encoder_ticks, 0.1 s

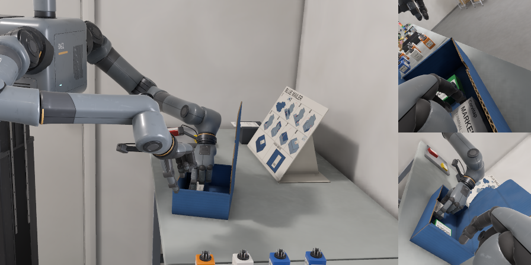R joints 21 76 -29 110 117 -48 -67, 529 -234 148, 21 22 -95, 17 95 26, 32, tips 16 13 123, 26 79 125, 6 44 75, -13 40 67. L joints 34 36 -48 95 70 -61 -39, 532 40 23, 1 1 -100, -12 99 1, 46, tips 17 -4 124, 27 -89 125, 6 -45 64, -14 -43 56. Torso joints 748. Base. Camera 757 -1373 600, -16 95 -27, 98 18 5
2284,2912,1723,3295,3380,1498,1280,32,16,13,123,26,79,125,6,44,75,-13,40,67,2434,2452,1506,3126,2849,1353,1605,46,17,-4,124,27,-89,125,6,-45,64,-14,-43,56,748,0,0,2048

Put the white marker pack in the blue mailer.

2284,2912,1723,3295,3380,1498,1281,32,16,13,123,26,79,125,6,44,74,-13,40,67,2434,2452,1505,3124,2849,1354,1603,31,18,-13,124,26,-79,125,6,-45,64,-13,-43,56,748,0,0,2048
